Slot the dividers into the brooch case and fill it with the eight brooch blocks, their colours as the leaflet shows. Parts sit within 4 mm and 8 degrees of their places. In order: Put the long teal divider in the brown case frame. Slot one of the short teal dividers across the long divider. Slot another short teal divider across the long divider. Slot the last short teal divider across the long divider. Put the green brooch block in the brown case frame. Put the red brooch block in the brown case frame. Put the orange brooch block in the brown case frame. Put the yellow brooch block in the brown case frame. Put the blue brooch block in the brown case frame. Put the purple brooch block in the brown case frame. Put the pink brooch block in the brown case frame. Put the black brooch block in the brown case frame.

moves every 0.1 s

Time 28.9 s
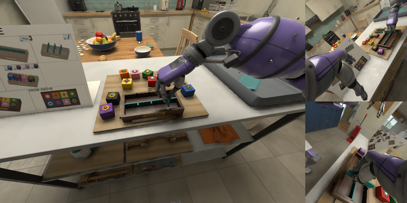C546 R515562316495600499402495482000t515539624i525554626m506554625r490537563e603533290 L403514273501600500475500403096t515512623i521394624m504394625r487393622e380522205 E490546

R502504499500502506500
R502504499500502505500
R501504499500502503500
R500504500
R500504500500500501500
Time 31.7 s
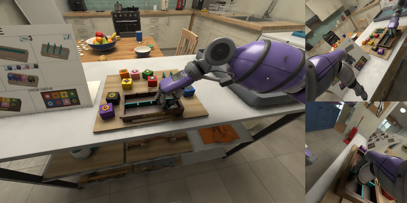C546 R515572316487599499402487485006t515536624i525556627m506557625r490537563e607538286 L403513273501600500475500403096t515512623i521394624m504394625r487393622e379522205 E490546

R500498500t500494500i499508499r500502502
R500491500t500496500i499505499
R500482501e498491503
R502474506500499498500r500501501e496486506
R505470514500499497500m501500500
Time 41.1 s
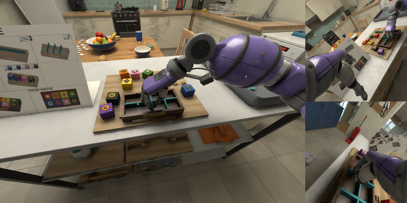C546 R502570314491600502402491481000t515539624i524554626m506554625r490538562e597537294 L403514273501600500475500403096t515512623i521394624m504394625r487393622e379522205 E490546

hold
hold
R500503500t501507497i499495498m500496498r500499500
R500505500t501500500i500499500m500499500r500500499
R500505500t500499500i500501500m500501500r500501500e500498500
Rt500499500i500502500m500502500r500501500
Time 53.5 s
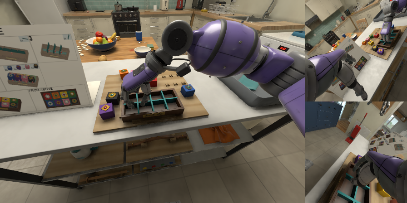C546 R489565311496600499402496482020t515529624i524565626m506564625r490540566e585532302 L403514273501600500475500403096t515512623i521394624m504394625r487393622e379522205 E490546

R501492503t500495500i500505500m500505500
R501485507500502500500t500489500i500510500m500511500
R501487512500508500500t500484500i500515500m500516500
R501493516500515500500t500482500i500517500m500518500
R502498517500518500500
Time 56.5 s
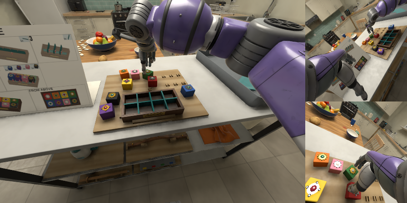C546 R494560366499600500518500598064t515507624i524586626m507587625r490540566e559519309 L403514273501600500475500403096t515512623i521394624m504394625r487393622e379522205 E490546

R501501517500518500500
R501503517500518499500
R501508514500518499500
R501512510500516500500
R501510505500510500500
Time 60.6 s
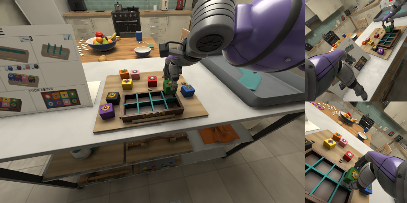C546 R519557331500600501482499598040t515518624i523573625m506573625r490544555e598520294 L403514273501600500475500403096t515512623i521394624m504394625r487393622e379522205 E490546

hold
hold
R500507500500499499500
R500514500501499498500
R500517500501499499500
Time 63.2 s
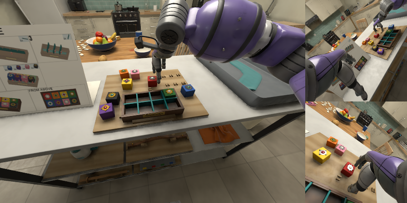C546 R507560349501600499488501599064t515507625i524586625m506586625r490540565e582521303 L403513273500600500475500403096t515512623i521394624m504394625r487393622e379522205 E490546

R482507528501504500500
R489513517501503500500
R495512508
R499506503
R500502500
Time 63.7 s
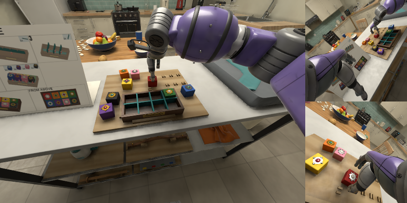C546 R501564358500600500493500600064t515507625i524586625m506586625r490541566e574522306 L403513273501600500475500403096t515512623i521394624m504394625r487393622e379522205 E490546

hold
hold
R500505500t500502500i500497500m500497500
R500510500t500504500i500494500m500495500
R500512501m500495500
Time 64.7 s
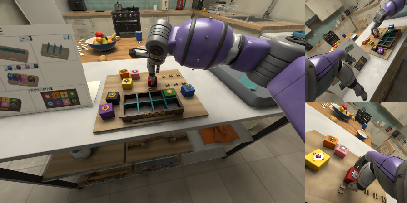C546 R501570358500600500493500600045t515515625i524575625m506575625r490541566e574526306 L403513273501600500475500403096t515512623i521394624m504394625r487393622e379522205 E490546

Rt500504500i500495500m500495500
Rt500504500i500495500m500495500
Rt500503500i500499500m500499500
Rt500509499i500498500m500497499r500500499
R500499500t501515498i499495499m500495498r500500497
R500491500t501516497m500493497
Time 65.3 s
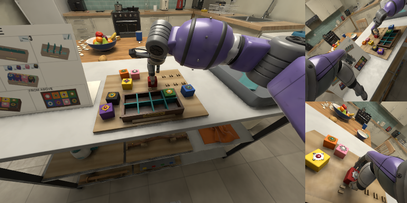C546 R501570358500600500493500600041t515517625i524573626m506573626r490541565e574526306 L403513273501600500475500403096t515512623i521394624m504394625r487393622e379522205 E490546

R500480500t501516497i499491498m500491497r500500497
R499468497m500491498r500500497e499482499
R495461492500498500500e497478499
R486471478500497500500r500500497e493482500
R477486464500497500500
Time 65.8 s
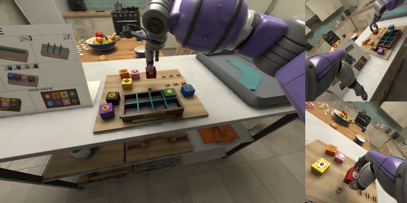C546 R498554353500600500490500600040t515517624i524572625m507572626r490541560e573517306 L403513273501600500475500403096t515512623i521394624m504394625r487393622e379522205 E490546

R472495457500496500500r500501497
R471498455500496500500
R472500456500497500500
R474501459499497500500r500501498
R479506468499497500500e482496502
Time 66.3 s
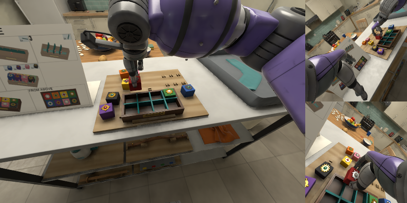C546 R484553330500600501484499599040t515517624i524572625m507572626r490542557e563515308 L403513273501600500475500403096t515512623i521394624m504394625r487393622e379521205 E490546

R486510479e487499502 Le500500500
R493509489500499500500
R498505497
R500500500499499500500
hold
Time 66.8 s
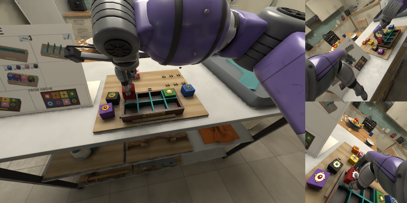C546 R480556324500600501482499598040t515517624i524572625m507572626r490542556e560515308 L403513273501600500475500403096t515512623i521394624m504394625r487393622e379521205 E490546

R500501500500500500500
hold
R500500500
R500500500
R500506501501501500500
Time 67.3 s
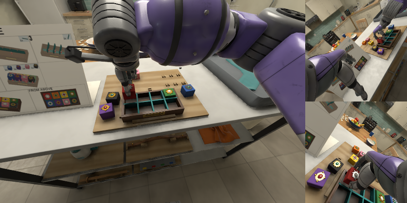C546 R480557324500600500482500598040t515517624i524572625m507572626r490542556e560516308 L403513273501600500475500403096t515512623i521394624m504394625r487393622e379522205 E490546

R500513501501501501500
R500516500
R500515500
R500514500
R500512500
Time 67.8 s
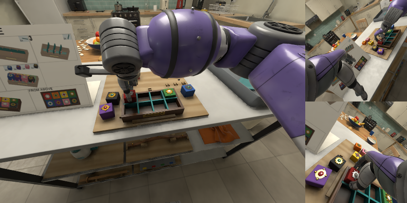C546 R480565324499600501483499598040t515517624i524572625m507572626r490542556e560520309 L403513273501600500475500403096t515512623i521394624m504394625r487393622e379522205 E490546

R500508500
R500503500
hold
hold
R500500500t501512498i499494499m499494498r500501500
R500501500t500504500i500498500m500498500r500501500
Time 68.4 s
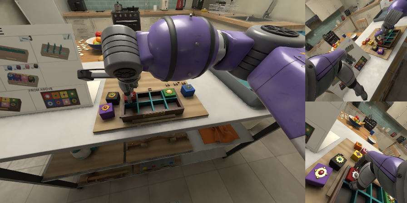C546 R480567324499600501483499598041t515517624i524572625m506572625r490543556e560522309 L403513273501600500475500403096t515512623i521394624m504394625r487393622e379522205 E490546

R500502500t500499500i500501500m500501500r500499500
R500502500t500499500i500501500r500499500
R500501500t500499500i500502500m500502500
R500499500t500498500i500503500m500503500
R500491500t500495500i500508500m500509500r500500502
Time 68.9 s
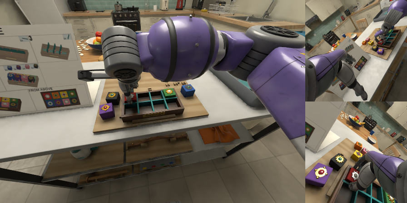C546 R480567324499600501483499598045t515514625i524574625m506574625r490542556e560522309 L403513273501600500475500403096t515512623i521394624m504394625r487393622e379522205 E490546

R499484503t500491500i500512500m500514500r500499505
R495483515500498500500t500494500m500510500r500498506e498489499
R491486528500496500500r500498506e496490499
R487491539500495500500r500499505
R486497544500495500500r500500504
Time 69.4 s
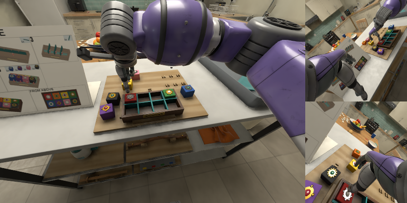C546 R476560335499600501478499597064t515507625i524586625m506586625r490540563e558519309 L403514273501600500475500403096t515512623i521394624m504394625r487393622e379522205 E490546

R485500547500494500500
R485500547501494500500
R484501548501494500500
R485501546500494500500e474502499
R485501545501494501500e468500499
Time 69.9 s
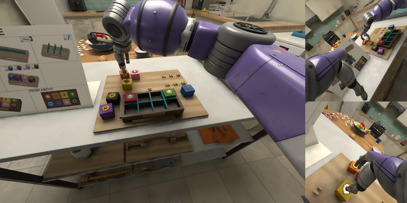C546 R468560360501600499467501594064t515507625i524586625m506586625r490540566e545521309 L403514273500600500475500403096t515512623i521394624m504394625r487393622e379522205 E490546

R486501543501495501500
R490507532501496500500
R494514519501497500500
R497511510
R499506503
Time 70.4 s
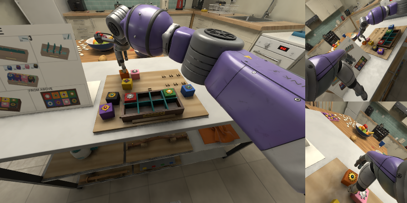C546 R463563375500600499461501592064t515507625i524586625m506586625r490540566e532523307 L403513273501600500475500403096t515512623i521394624m504394625r487393622e379521205 E490546

hold
R500501500
hold
hold
R500505500t500502500i500497500m500497500
R500510500500499500500t500504500i500495500m500495500
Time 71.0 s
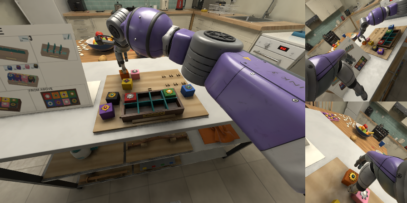C546 R463565375500600500460500592062t515508625i524585625m506585625r490540566e532524307 L403513273501600500475500403096t515512623i521394624m504394625r487393622e379522205 E490546

R500512500m500495500
R500510500t500504500i500495500m500495500
R500508500t500504500i500495500m500495500
R500504500t500504500i500495500m500495500
Rt500504500i500495500m500495500
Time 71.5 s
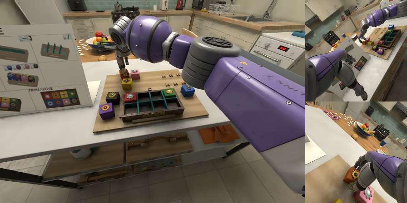C546 R463569375500600500460500592048t515514625i524577625m506577625r490540566e533526307 L403513273501600500475500403096t515512623i521394624m504394625r487393622e379521205 E490546

Rt500504500i500495500m500495500
Rt500504500i500495500m500495500
Rt500504500i500495500m500495500
Rt500502500i500499500m500499500
Rt500508499i500497499m500497499r500500499
R499499500t501514498i499495499m500495498r500500497
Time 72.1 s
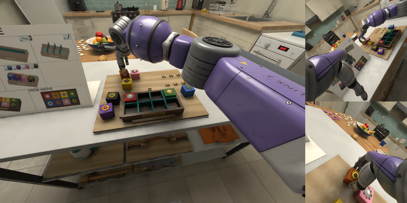C546 R463569375500600500460500592042t515516625i524573625m506573626r490540565e533526307 L403513273501600500475500403096t515512623i521394624m504394625r487393622e379522205 E490546

R499492500t501516497i499493498m500493497
R500482500t501516497i499492499m500492498r500500497
R501471499500501500500r500500497
R503465496500503500500
R511470483500504500500i499491498r500500497e521480503
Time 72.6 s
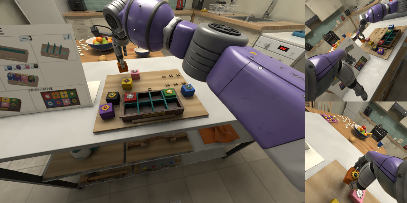C546 R464556373500600500462500593040t515517624i524572626m507572626r490540560e533521307 L403513273501600500475500403096t515512623i521394624m504394625r487393622e380522205 E490546

R520481469500504500500
R525492461500505500500r500501497
R526498458499505500500
R526500457499505500500
R527501457499505500500i499492499r500501499e537495497
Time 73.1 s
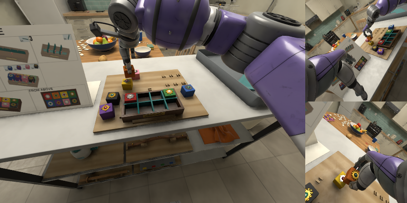C546 R477553351499600501471499596040t515517624i524572625m507572626r490541557e556517309 L403514273501600500475500403096t515512623i521394624m504394625r487393622e379522205 E490546

R527501457499505499500
R526501458499505499500
R525501458499505500500r500501499
R523501462498504500500
R518506471498504499500
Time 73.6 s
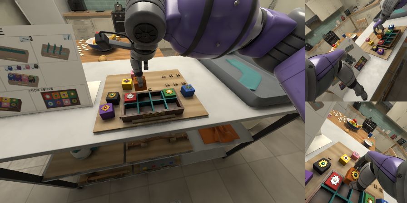C546 R491553330499600501480499598040t515517624i524572626m507572626r490543556e571516306 L403514273501600500475500403096t515512623i521394624m504394625r487393622e379522205 E490546

R512511481499503499500e508502498
R506510490e504501499
R502505497e502500500 Le500500500
hold
hold
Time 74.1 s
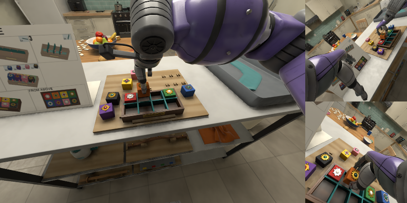C546 R493556326500600501482499598040t515517624i524572626m507572626r490543556e574516305 L403513273501600500475500403096t515512623i521394624m504394625r487393622e379521205 E490546

hold
hold
R500507499501500501500
R500514499502499502500
R501517500
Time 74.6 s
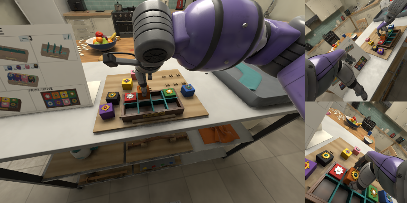C546 R493560326498600502481498598040t515517624i524572626m507572626r490543556e574518305 L403513273501600500475500403096t515512623i521394624m504394625r487393622e379522205 E490546

R500516500
R500514500
R500513500
R500508500
hold
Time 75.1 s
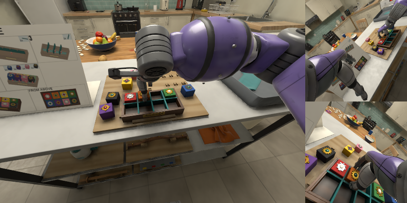C546 R493566326498600502481498598040t515517624i524572626m507572626r490543556e575522306 L403513273501600500475500403096t515512623i521394624m504394625r487393622e379522205 E490546

hold
R500501500t501512498i500494498m499494498
R500502500t500504500i500498500m500498500
R500502500t500499500i500501500m500501500
R500501500t500499500i500502500m500502500
Rt500499500i500502500m500503500
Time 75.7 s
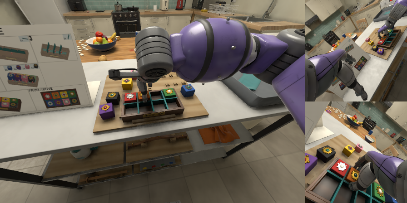C546 R493567326498600502481497598044t515515625i524573626m506573625r490543556e575523306 L403513273501600500475500403096t515512623i521394624m504394625r487393622e379521205 E490546

R500499500t500498500i500503500m500503500
R500491500t500495500i500507500m500508500r500499502
R498483503t500490500i500512500m500513500r500499505
R489483513500502500500t500493500r500499505e487486502
R479486524500504500500t500497500m500506500r500499506e476488505
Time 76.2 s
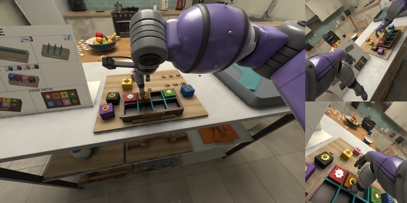C546 R491562329498600502482498598063t515507625i524585626m506585625r490542560e572520306 L403514273501600500475500403096t515512623i521394624m504394625r487393622e379522205 E490546

R472493532499505499500r500499505
R469498537499506499500r500499504
R468499538500506500500r500499503
R469501536500505500500
R478508527500504500500
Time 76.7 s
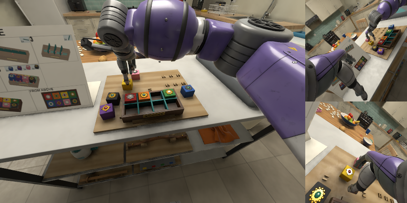C546 R474561349500600499493501600065t515507625i524586626m506587625r490540566e552519309 L403514273500600500475500403096t515512623i521394624m504394625r487393622e379522205 E490546

R486514517500503500500
R494511508501502500500
R498505503
Re501498500
hold
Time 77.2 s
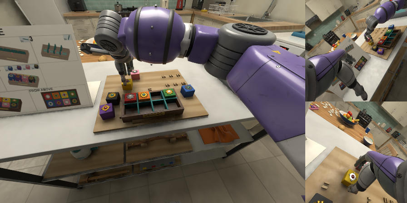C546 R471565352500600500495500600065t515507625i524586626m506587625r490540566e546521309 L403514273501600500475500403096t515512623i521394624m504394625r487393622e379522205 E490546

R500500500
hold
hold
hold
R500505500t500504500i500496500m500495500
R500509500
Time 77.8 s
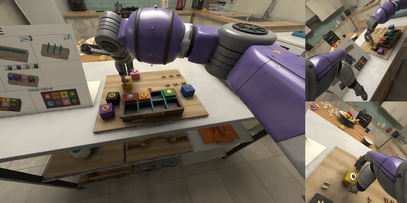C546 R471565352500600500495500600063t515507625i524586626m506586625r490540566e546521309 L403514273501600500475500403096t515512623i521394624m504394625r487393622e379522205 E490546

R500511500t500504500m500495500
R500511500t500504500i500496500m500495500
R500508499t500504500i500496500m500495500
R500504500t500504500i500496500m500495500
Rt500504500i500494500m500495500
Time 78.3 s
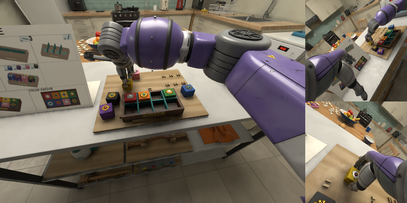C546 R471570352500600500495500600050t515514625i524579626m506577625r490540566e546523309 L403514273501600500475500403096t515512623i521394624m504394625r487393622e379522205 E490546

Rt500504500m500495500
Rt500504500i500494500m500495500
Rt500504500i500493500m500498500
Rt500499500m500500499
Rt500506499i500497499m500497499r500500499
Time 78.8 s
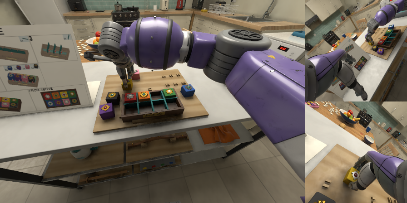C546 R471570352500600500495500600043t515515625i524572626m506573625r490540566e546523309 L403514273501600500475500403096t515512623i521394624m504394625r487393622e379522205 E490546

R500499500t501512498i499496498m500494498r500500497
R500491500t501518497i499494498m500493498
R501480499t501516497r500500497
R503467498500499500500i499492499m500492499r500500497e504480498
R508461494500498500500
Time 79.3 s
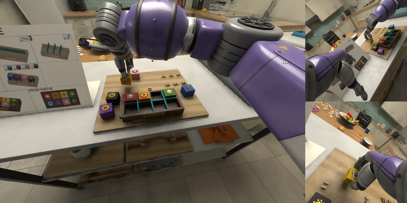C546 R472559351500600500494500600040t515517624i524573625m507573625r490540562e547519309 L403514273501600500475500403096t515512623i521394624m504394625r487393622e379522205 E490546

R523470484500497500500m499492498r500500497
R538486475499496500500
R545496471499496500500r500501497
R545500470499496500500
R545501469499495499500e549500488
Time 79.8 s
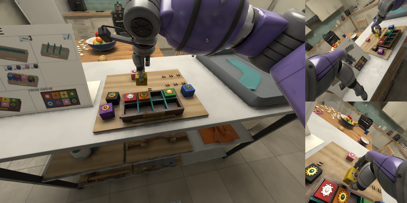C546 R493553337499600501487499599040t515517624i524572626m506572625r490541558e569516307 L403513273501600500475500403096t515512623i521394624m504394625r487393622e379522205 E490546

R542502471499495499500m500493498r500501498e546500485
R533506477e535503487
R522511485499498500500
R511510493r500502499
R503505498
